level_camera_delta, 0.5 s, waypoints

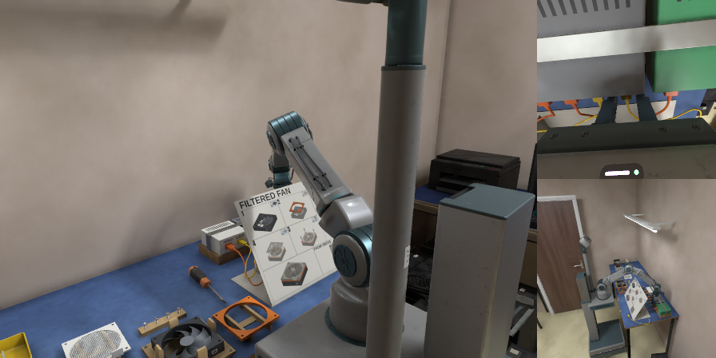R 54 541 1256, 10 99 -12, 77 0 64, 28. Base. Camera 612, -1 28 96, 100 3 0

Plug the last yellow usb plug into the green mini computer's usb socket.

R506316495501486501500 B500500500
